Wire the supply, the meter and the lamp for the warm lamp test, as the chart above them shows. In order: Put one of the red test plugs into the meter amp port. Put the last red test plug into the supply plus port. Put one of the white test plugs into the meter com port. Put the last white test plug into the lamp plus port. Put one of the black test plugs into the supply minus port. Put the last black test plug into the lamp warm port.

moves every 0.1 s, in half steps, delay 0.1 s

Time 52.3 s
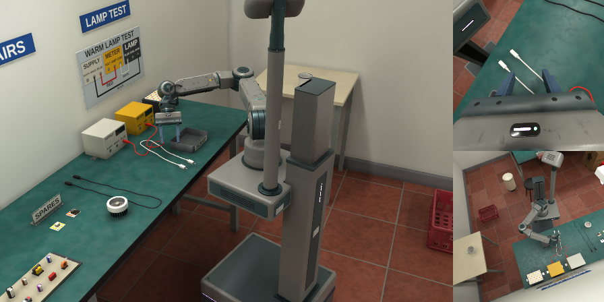C530 R439733660510580440401500483056e516686722

R535504489502462501500
R537504490502462501500
R537504490501462498500e478496495
R534506491501462498500e483486495
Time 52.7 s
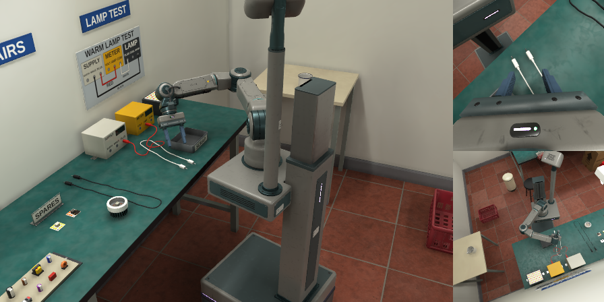C530 R445734658524580445408500460056e513686722

R534506491502460501500e481488494
R534506491502460501500e482502497
R534504491502462501500e484506497
R530506491500466500500e483500495
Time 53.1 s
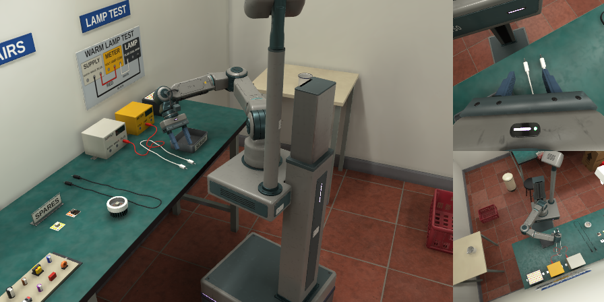C530 R453735656540581456426500433056e509685720

R519504495500478500500e490502498
Re494498498
hold
hold
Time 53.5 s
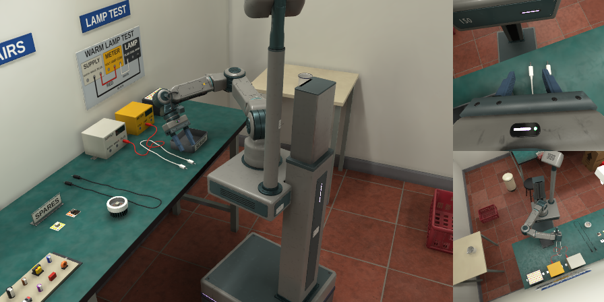C530 R457736655545581462435500424056e507685720

hold
R501504498500500500470
R507530488500502500500
R516558478
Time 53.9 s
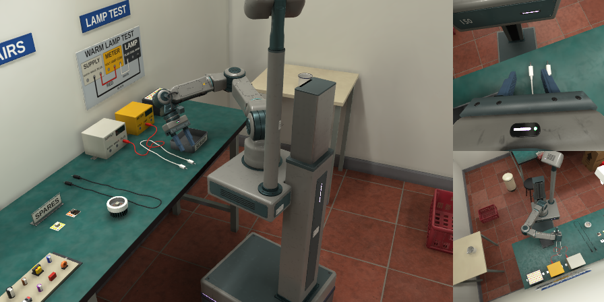C530 R457736655545581462435500424035e507685720

R515568480
R507560488e499536502
R502540494499502502500e502530505
R501520498
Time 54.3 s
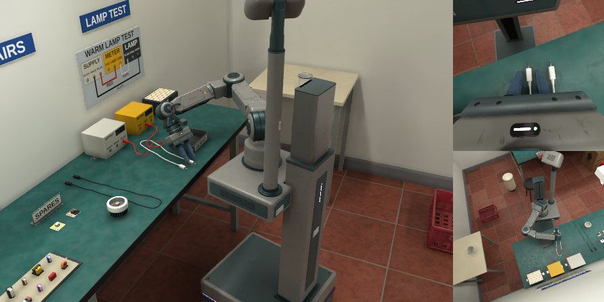C530 R459748651545581462435500424026e507691720

hold
R500504500
R500502500500500500474
hold
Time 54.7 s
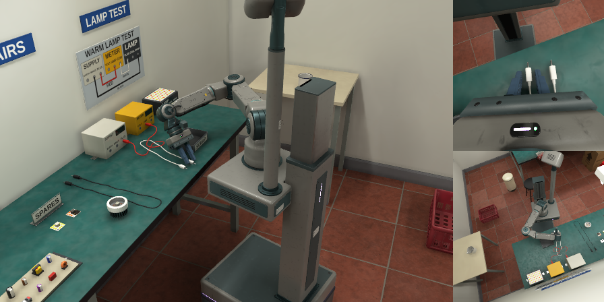C530 R460751651544581461434500425025e507694721

hold
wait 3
R496478505500510500500
R491454511500520500500
R488444517500530500500
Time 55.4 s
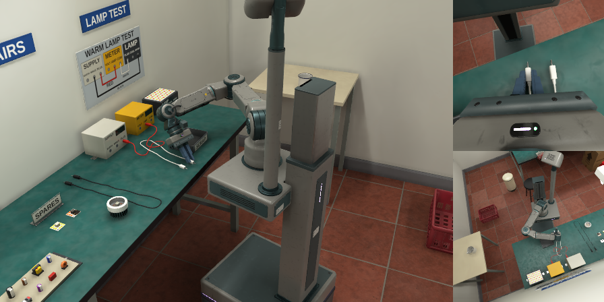C530 R459749652543581460432500426011e508693721

R487446516500536500500
R486448518500540500500
R485450520500540500500e545480506
R483452525500540500500e546480505
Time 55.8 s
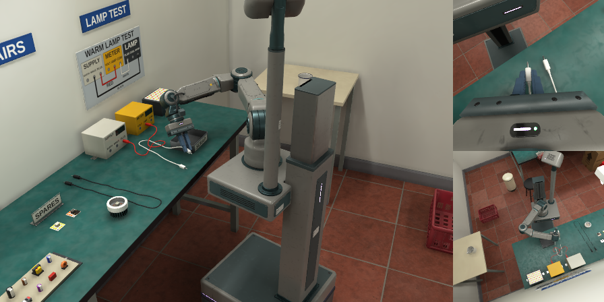C530 R457739655534581452418500442011e516685722

R480456526498540499500
R480458531498540499500
R479460534500540500500
R480464537500540500500
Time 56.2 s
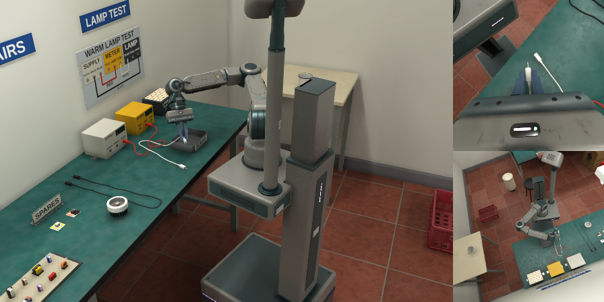C530 R453728661517581444404500472011e526681723

R476466540500540500500
R475470544500538500500
R474476545500538500500
R473480547499540502500
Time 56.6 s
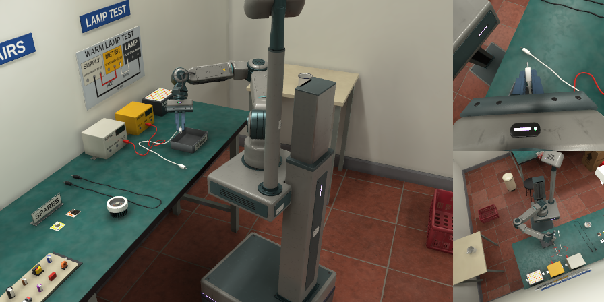C530 R448721669500581441400500500011e534675722

R475482548499540502500
R474486550500540500500
R473490552500540500500
R473494554500540500500
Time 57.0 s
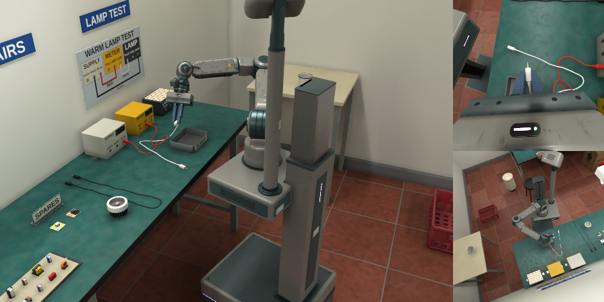C530 R442717679483581444404500529011e540672721

R474496554500540500500
R474498554500540500500
R473500554500540500500
R473506554500540500500
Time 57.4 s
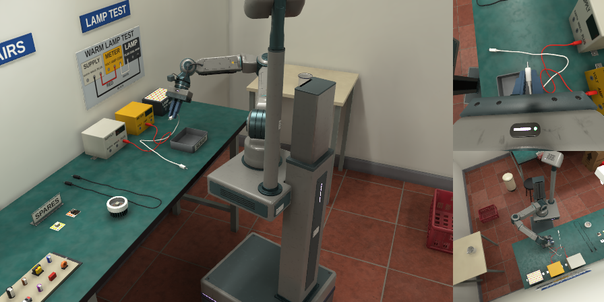C530 R437717691467581451417500555011e544669720

R473510554500540500500
R473510554500540500500
R474514554500540500500
R473518552500540500500
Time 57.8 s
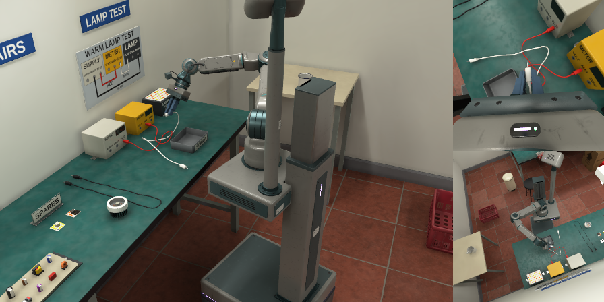C530 R431718702455581462436500577011e545665718

R474520550500540500500
R474522550502540501500
R475526548502540501500
R476530546500540500500
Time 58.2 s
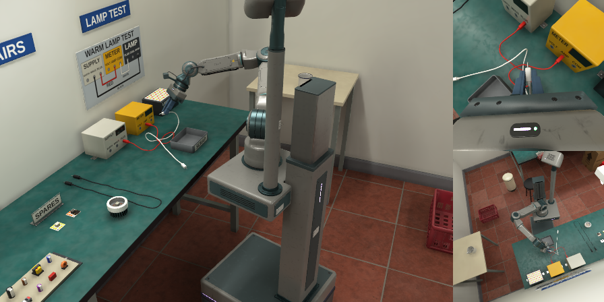C530 R426722713446581477461500592011e544661717

R477532544500540500500
R477534544500540500500
R477536542500540500500
R478538541500540500500
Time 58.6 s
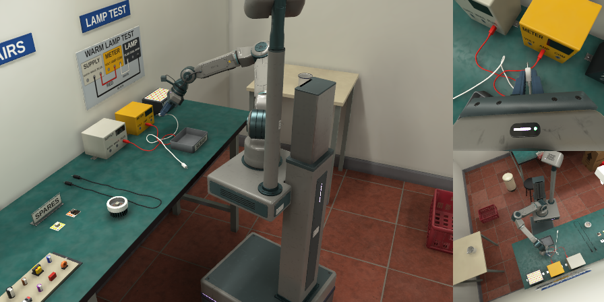C530 R421729723441581493489500599011e538654715

R481540540501540498500
R482542538501540498500
R480544535500540500500
R484544532500540500500
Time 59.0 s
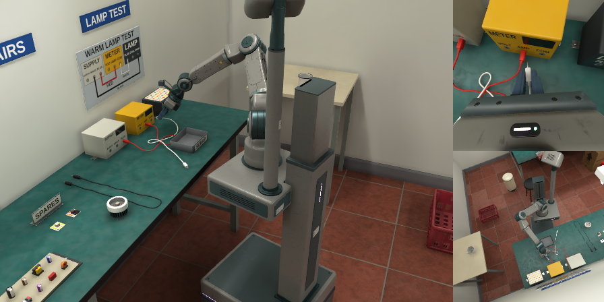C530 R417737732442581511518500598011e524644709

R485538529501538498500
R492520518501524498500
R497504507500510500500
hold
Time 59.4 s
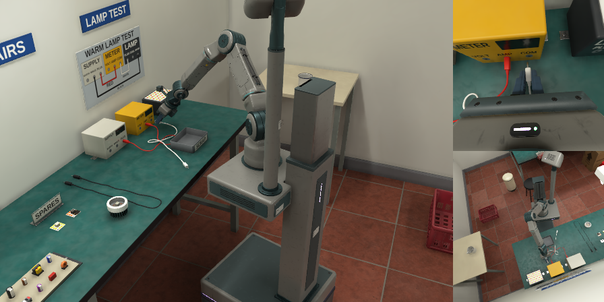C530 R414744737446581524540500592011e503636697

hold
hold
hold
R499500502
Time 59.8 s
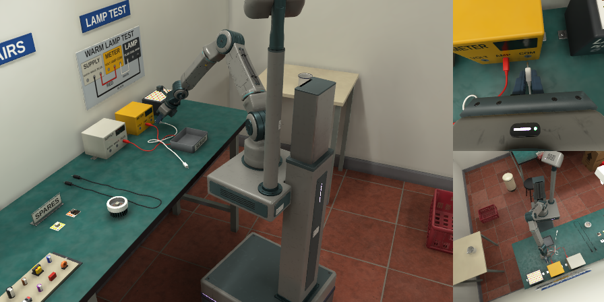C530 R414744738446580525542500591011e502636697

R494498504
R491496505
R491496507
R489498504
